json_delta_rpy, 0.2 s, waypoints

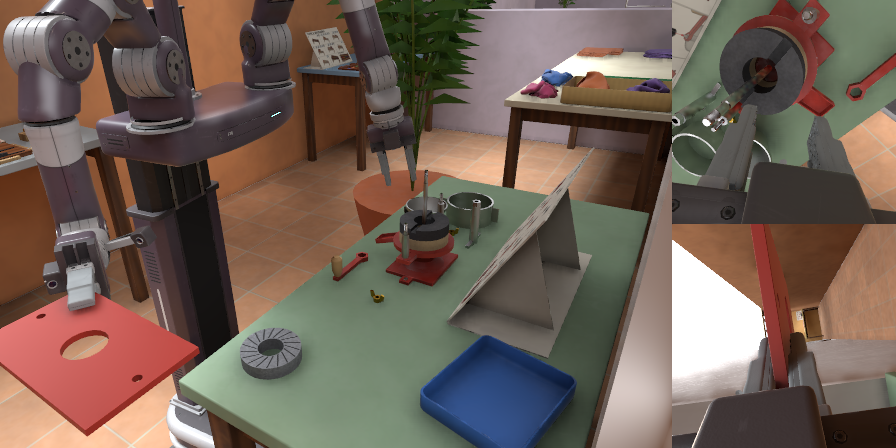R 297 -584 279, 79 -61 0, 0 -1 -100, 12. L 451 89 227, 19 8 -98, -90 -37 -21, 45. Base. Camera 804 -874 622, -43 79 -44, 89 46 -4

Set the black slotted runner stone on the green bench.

{"right": {"position": {"x": -0.8, "y": -0.1, "z": 1.8}, "rotation": {"roll": -0.6, "pitch": -0.8, "yaw": 0.0}, "grip": 0.00}, "left": {"position": {"x": -1.5, "y": -0.3, "z": -69.2}, "rotation": {"roll": -0.3, "pitch": -0.3, "yaw": 0.0}}, "base": {"forward": 0.4, "left": -0.7, "turn_left": 0.0}}
